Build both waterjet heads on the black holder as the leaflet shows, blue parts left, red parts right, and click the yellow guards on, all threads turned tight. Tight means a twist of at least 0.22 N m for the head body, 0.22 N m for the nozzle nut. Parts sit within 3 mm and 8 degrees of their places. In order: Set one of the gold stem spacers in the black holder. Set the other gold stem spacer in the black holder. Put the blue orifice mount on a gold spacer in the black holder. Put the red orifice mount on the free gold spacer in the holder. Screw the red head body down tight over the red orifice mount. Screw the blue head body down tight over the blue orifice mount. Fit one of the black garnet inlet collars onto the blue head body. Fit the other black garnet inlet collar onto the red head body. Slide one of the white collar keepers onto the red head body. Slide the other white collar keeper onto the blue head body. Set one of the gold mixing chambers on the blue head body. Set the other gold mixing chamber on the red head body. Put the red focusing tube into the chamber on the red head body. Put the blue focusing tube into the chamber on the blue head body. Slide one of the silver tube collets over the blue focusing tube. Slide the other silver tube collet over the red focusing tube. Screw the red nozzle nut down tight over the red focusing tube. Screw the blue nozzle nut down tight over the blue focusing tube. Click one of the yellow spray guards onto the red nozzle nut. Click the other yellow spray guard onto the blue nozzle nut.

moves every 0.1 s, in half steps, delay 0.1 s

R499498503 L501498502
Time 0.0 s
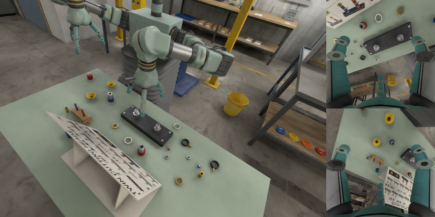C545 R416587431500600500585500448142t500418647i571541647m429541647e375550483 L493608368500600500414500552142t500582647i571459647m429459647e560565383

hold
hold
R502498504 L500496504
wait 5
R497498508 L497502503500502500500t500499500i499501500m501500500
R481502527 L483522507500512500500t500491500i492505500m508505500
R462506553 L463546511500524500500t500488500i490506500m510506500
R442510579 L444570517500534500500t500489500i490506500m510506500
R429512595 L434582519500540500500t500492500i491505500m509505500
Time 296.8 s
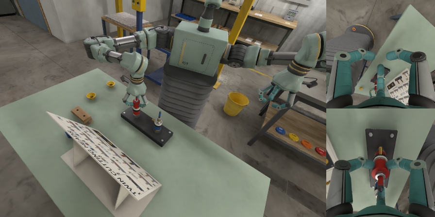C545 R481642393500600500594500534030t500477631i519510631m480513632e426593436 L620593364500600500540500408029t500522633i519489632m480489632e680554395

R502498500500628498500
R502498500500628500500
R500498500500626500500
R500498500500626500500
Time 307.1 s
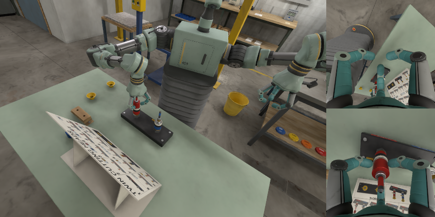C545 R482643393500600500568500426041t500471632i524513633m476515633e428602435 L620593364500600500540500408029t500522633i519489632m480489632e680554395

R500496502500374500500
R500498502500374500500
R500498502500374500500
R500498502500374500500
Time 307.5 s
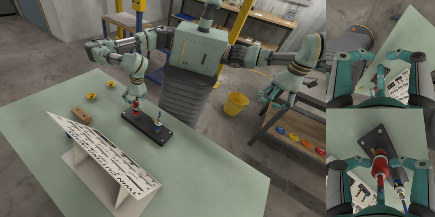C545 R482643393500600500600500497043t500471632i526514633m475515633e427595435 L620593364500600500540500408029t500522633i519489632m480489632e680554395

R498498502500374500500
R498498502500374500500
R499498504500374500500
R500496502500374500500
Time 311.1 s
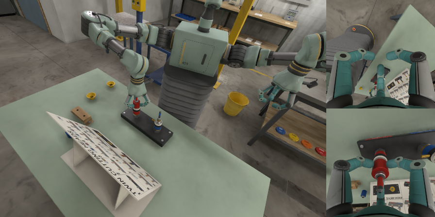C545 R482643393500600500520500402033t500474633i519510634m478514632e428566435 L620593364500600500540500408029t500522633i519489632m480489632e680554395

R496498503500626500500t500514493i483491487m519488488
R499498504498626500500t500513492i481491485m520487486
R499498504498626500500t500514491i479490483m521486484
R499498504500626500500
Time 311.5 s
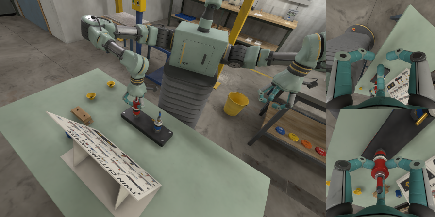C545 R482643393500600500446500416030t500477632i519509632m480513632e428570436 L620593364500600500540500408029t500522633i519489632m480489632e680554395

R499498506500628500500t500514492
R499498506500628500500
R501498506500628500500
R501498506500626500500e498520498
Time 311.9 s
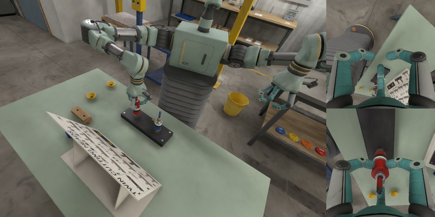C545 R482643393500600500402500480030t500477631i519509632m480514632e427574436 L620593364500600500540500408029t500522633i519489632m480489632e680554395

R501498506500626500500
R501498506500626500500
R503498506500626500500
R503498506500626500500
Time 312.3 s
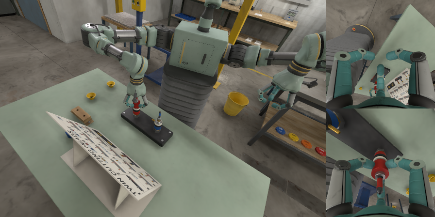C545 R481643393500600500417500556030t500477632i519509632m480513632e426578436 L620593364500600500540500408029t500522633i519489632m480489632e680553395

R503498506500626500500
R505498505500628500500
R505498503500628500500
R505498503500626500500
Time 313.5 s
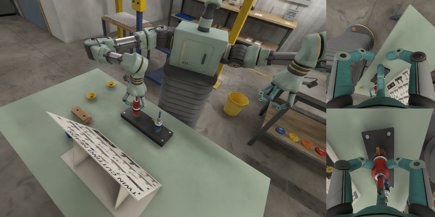C545 R482643394500600500598500517030t500477632i519509632m480513632e427594436 L620593364500600500540500408029t500522633i519489632m480489632e680553395

R500498500498626498500
R500498500498628498500
R500498500500628500500
R500498500500628500500
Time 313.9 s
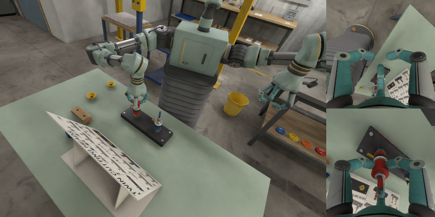C545 R482643393500600500581500442030t500477632i519509632m480513632e428600436 L620593364500600500540500408029t500522633i519489632m480489632e680553395

R498498500500618500500
R498498502498582500500i478492484
R498498502500540500500
hold
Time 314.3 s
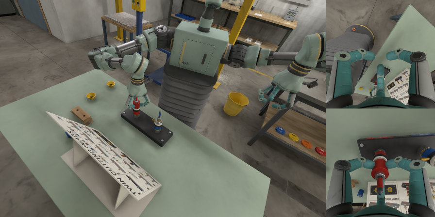C545 R482643393499600500530500405030t500477632i519509632m480513632e430606435 L620593364500600500540500408029t500522633i519489632m480489632e680553395

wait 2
Rt500507496i488496493m512492493
R498498502500496498500t500500499i499500500m501500500
R498498502500492498500t500498500i501501500m499501500
R498498502500486500500t500497500i503502500m498501500
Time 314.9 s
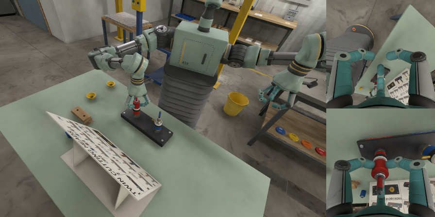C545 R482643393500600500529500404030t500477632i519509633m480514632e430606435 L620593364500600500540500408029t500522633i519489632m480489632e680553395

R498498502498452500500t500496500i503502500m497502500
R498498502500412500500t500496500i505504499m496502500
R501496504500384500500m497500500
R501496504500376500500t500499501
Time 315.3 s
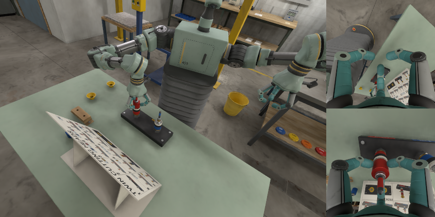C545 R482643393500600500553500415038t500473632i523512633m477515632e429604435 L620593364500600500540500408029t500522633i519489632m480489632e680553395

R501498504500376500500i501501500
R498498502500376500500
R500498502500374500500
R500498502500374500500
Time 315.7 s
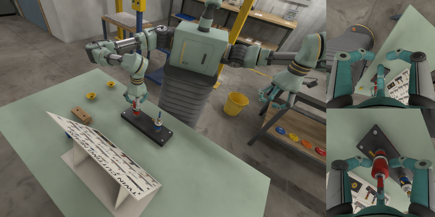C545 R482643393500600500597500477042t500471633i525514632m475515632e427597436 L620593364500600500540500408029t500522633i519489632m480489632e680553395

R500498502500374500500
R500498502500376500500
R498496502500376500500
R498496502500376500500
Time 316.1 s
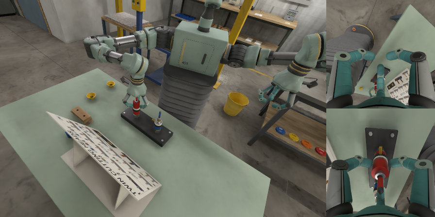C545 R482643393500600500585500553042t500471633i525514632m475515632e426591436 L620593364500600500540500408029t500522633i519489632m480489632e680553395

R498498502500374500500
R500498502500374500500
R500498502500374500500
R500498502500376500500
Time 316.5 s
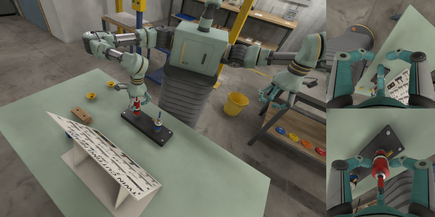C545 R482643393500600500532500595042t500471633i525514632m475515632e426586436 L620593364500600500540500408029t500522633i519489632m480489632e680553395

R500498502500376500500
R500498502500374500500
R501498504500374500500
R498498502500374500500
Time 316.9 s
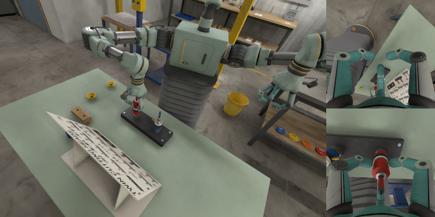C545 R482643393500600500447500585042t500471633i525514632m475515632e426581436 L620593364500600500540500408029t500522633i519489632m480489632e680553395

R498498502500376500500
R498496502500376500500
R500496502500374500500
R500498502500374500500
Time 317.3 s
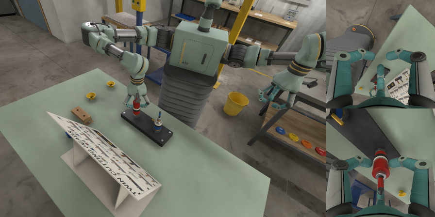C545 R482643393500600500403500523042t500471633i525514632m475515632e426576436 L620593364500600500540500408029t500522633i519489632m480489632e680553395

R500498502500374500500
R500498502500376500500
R500498502500374500500
R500498502500374500500
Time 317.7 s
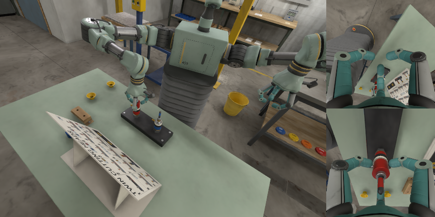C545 R482643393500600500415500447042t500471633i525514632m475515632e427572436 L620593364500600500540500408029t500522633i519489632m480489632e680553395

R498498502500374500500
R498496502500376500500
R500498502500376500500
R500498502500382500500
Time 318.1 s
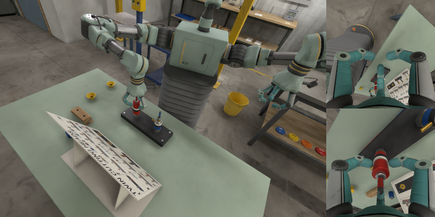C545 R482643393500600500478500403042t500471633i525514632m475515632e428568436 L620593364500600500540500408029t500522633i519489632m480489632e680553395

R501498504500418500500
R498496502500460500500
hold
hold
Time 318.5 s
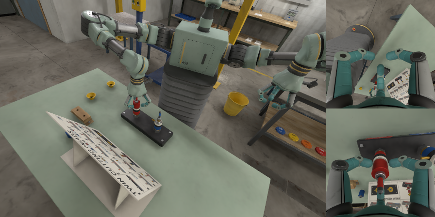C545 R482643393500600500532500405042t500471633i525514632m475515632e428566436 L620593364500600500540500408029t500522633i519489632m480489632e680553395

hold
R500498502500502500500t500505500i496498500m504497500
R500498502500504500500
R500498502500506500500t500505500i496498500
R500498502500514500500t500503500i496498500m504498500
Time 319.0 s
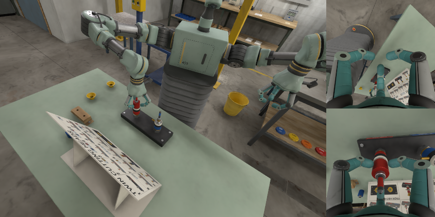C545 R482643393500600500532500405038t500474633i524513632m476514632e428566435 L620593364500600500540500408029t500522633i519489632m480489632e680553395

R501498504500550500500t500498500i496498501m499500500
R501498504500590500500m499500500
R500500502500618500500t500503498i496498498m505497498
R498500502500628500500t500509495i488494492m513492492
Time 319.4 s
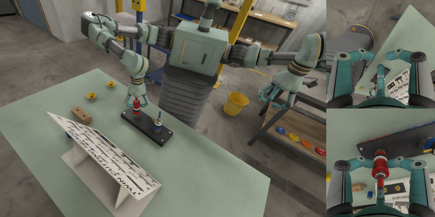C545 R482643393500600500505500400034t500475633i521511633m477513633e428567435 L620593364500600500540500408029t500522633i519489632m480489632e680553395

R498500502500632500500t500515492i482490486m520488486
R499498504500632500500t500514492i482490486m519487486
R501496504500630500500t500514492i481491486m519487486
R501496504498630500500t500515491i480490485m520486484e500518498
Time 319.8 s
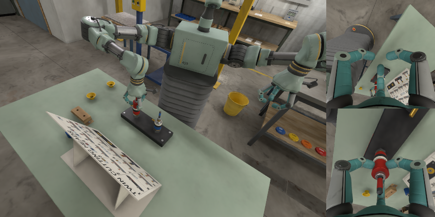C545 R482644393500600500439500421030t500477632i519510632m480513632e427571436 L620593364500600500540500408029t500522633i519489632m480489632e680553395

R501498504498630500500
R501498504498632500500
R501496504500632500500
R501496504500630500500
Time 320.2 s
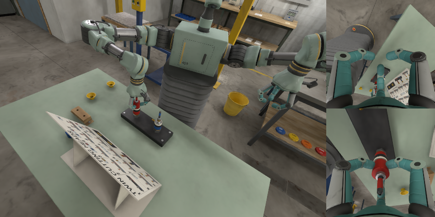C545 R482644393500600500400500490030t500478632i519510632m480514632e426575436 L620593364500600500540500408029t500522633i519489632m480489632e680554395

R501498506500630500500
R501498506500630500500
R503498504500632500500
R503498504500630500500
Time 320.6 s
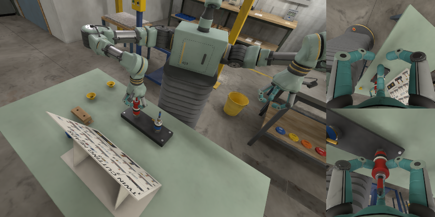C545 R481644393500600500432500573030t500477632i520510632m481514632e426580436 L620593364500600500540500408029t500522633i519489632m480489632e680554395

R503498504500630500500
R503498504500630500500
R503498504500630500500i479491485m519485484
R503498504500624500500
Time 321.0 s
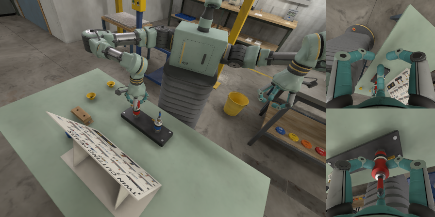C545 R481644393500600500507500600030t500477632i520510632m481513632e426585436 L620593364500600500540500408029t500522633i519489632m480489632e680554395

R503498504500586500500
hold
R502496502502512500500
hold
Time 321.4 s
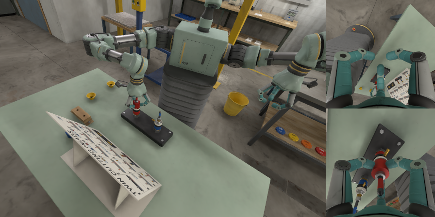C545 R481644393500600499560501580030t500477632i520509632m481514632e426589436 L620593364500600500540500408029t500522633i519489632m480489632e680554395

hold
R502498502500534500500i478493485m518484484
R502498502500570500500
R502498502500596500500
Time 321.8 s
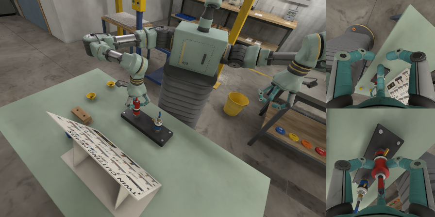C545 R482644393500600500564500577030t500477632i520509632m481514632e426589436 L620593364500600500540500408029t500522633i519489632m480489632e680554395

R500496502500602500500i477494485m517483484
R500496502498602500500
R500496502498596500500i476496485m516481485
R500496502498568500500
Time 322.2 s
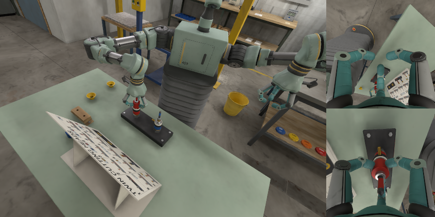C545 R482644393500600500596500527030t500477632i521507632m483515632e427594436 L620593364500600500540500408029t500522633i519489632m480489632e680554395

Rt500515490i474499484m514479484
hold
Ri473502484m514479484
R502498502500504500500
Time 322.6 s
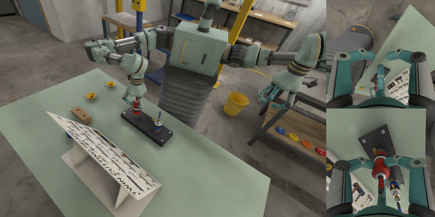C545 R481644393500600500600500499030t500477632i523504632m483516632e427596436 L620593364500600500540500408029t500522633i519489632m480489632e680554395

R502498502500510500500i472503484m514478484
R502498502500544500500
R502498502500576500500i472505484m514477484
R502498500498570500500
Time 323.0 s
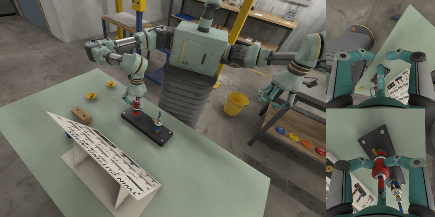C545 R481644394500600500600500492030t500477632i522503632m482516632e427596436 L620593364500600500540500408029t500522633i519489632m480489632e680554395

R502498498500540500500i473509485m513473483
R502498498500516500500i473512486m512470483
hold
Rm511469482
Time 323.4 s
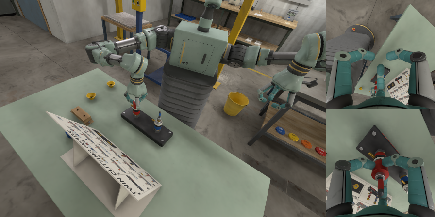C545 R482644394500600500593500464030t500478631i521500631m484520632e427599436 L620593364500600500540500408029t500522633i519489632m480489632e680554395

Rt500511493i479505488m510475487
Rt500504498i494500497m505492496
Rt500499500i501500500m499500500
Rt500498500i502502500m498501500
R500492498t500497500i503503500m496502501
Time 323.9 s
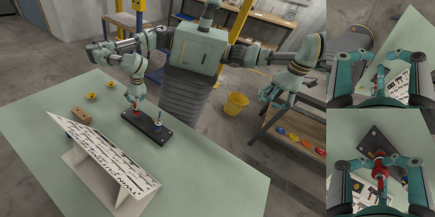C545 R482644394500600500593500462031t500477631i522498631m485520631e427599436 L620593364500600500540500408029t500522633i519489632m480489632e680554395

R500472500t500496500i503504500m495502500
R500450500t500492501i508511501m492500501
R500432502t500494501i506514501m493497501
R500424502500498500500i503511501m494496501
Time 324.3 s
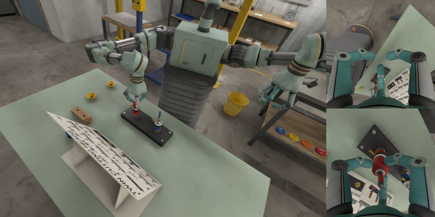C545 R482640393500600500592500461040t500472632i526504631m479521632e427597435 L620593364500600500540500408029t500522633i519489632m480489632e680554395

R498420502500496500500i499506500m497496500
R488422502500488500500
R455444499500468500500i498501500m499499500
R418474496500446500500
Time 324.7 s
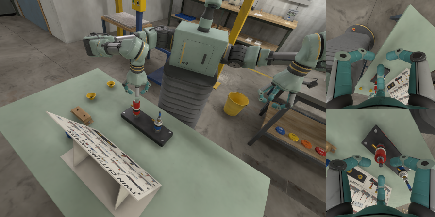C545 R481626393500600500593500464048t500468633i528515632m474516633e427587433 L620593364500600500540500408029t500522633i519489632m480489632e680554395

R394508494500434500500
R384528494500430500500
R383538490500430500500
R384540485500428502500
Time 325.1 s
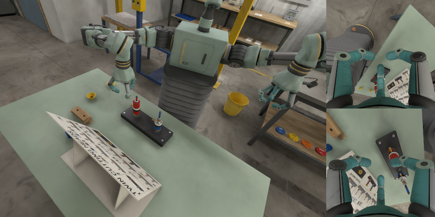C545 R465625392500600500600500500047t500468633i527515632m473516633e422582445 L620593364500600500540500408029t500522633i519489632m480489632e680554395

R387540477498428502500
R390540468498428502500i500501500
R394540458498428500500
R399540449498426502500
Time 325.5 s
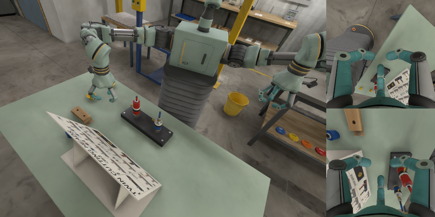C545 R444633388500600500590499543047t500468633i527515632m473516633e419583453 L620593364500600500540500408029t500522633i519489632m480489632e680554395

R404540440498426502500
R409540433498426502500
R414540426500428502500
R419540423500430500500
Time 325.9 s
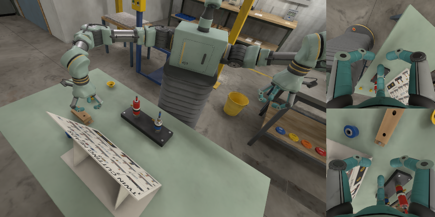C545 R425641377500600500562500578047t500468633i527516632m473516633e421583448 L620593364500600500540500408029t500522633i519489632m480489632e680554395

R428540426498436502500
R435540433498442500500
R449546447498454502500
R466556463498468502500
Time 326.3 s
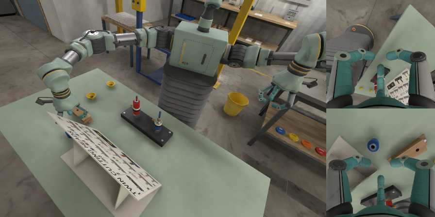C545 R411649364501600501526499597047t500468633i527516632m473516633e428585432 L620593364500600500540500408029t500522633i519489632m480489632e680554395

R485552480498482502500
R497532492
hold
hold
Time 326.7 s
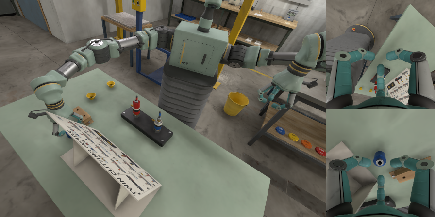C545 R406658359500600500511500599047t500468633i527516632m473516633e434590423 L620593364500600500540500408029t500522633i519489632m480489632e680554395

hold
hold
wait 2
R503496504
hold
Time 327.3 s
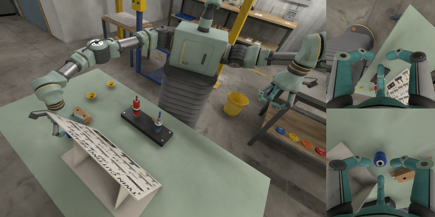C545 R406658358500600500512500599047t500468633i527516632m473516633e434590423 L620593364500600500540500408029t500522633i519489632m480489632e680554395

R503496504
hold
hold
R502512502
R504528501
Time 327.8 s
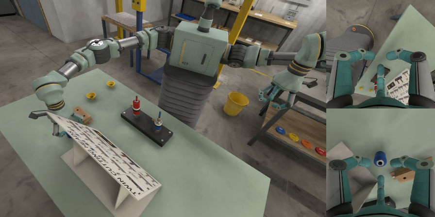C545 R406658358500600500512500599047t500468633i527516632m473516633e434590424 L620593364500600500540500408029t500522633i519489632m480489632e680554395

R504540501
R502542502
R502536502
R503528504
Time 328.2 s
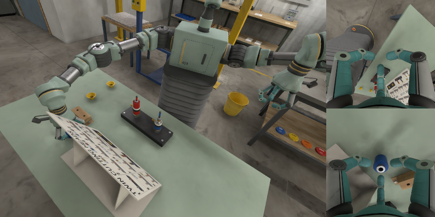C545 R407665358500600500512500599047t500468633i527516632m473516633e435594422 L620593364500600500540500408029t500522633i519489632m480489632e680554395

R503514504
R501504504
hold
hold
hold
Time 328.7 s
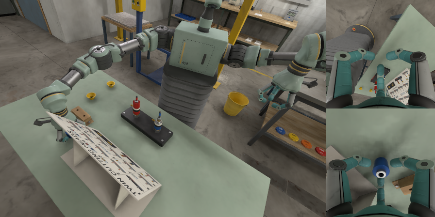C545 R407668358500600500512500599047t500468633i527516632m473516633e436596422 L620593364500600500540500408029t500522633i519489632m480489632e680554395

Rt500504500i496497500m504497500
hold
Rm504497500
Rt500506500i496498500m504497500
Ri496498500m504497500
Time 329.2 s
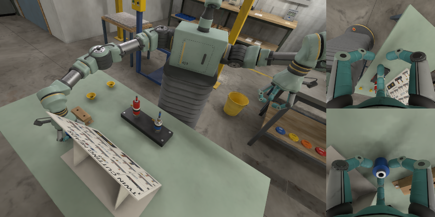C545 R407668358500600500512500599039t500472633i523513632m477513633e436596422 L620593364500600500540500408029t500522633i519489632m480489632e680554395

Ri496498500m504497500
Rt500499500i500500501m501500500
Rt500504497i492496496m508496495
Rt500510493i484491489m516491488
R503494504t500515490i479488483m521488483
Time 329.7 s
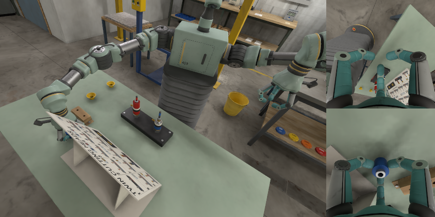C545 R407668358500600500512500599032t500476632i521512633m479511633e436596422 L620593364500600500540500408029t500522633i519489632m480489632e680554395

R503468506t500514492i480489485m520489485
R506442511
R518434528
R536442547
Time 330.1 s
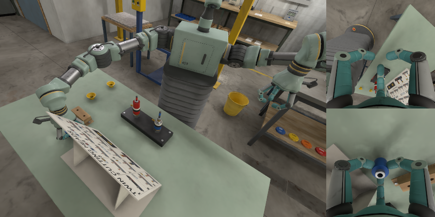C545 R407664358500600500512500599030t500477632i520511631m480511631e434594423 L620593364500600500540500408029t500522633i519489632m480489632e680554395

R547454566t500514491
R559462584
R573470592
R590472583
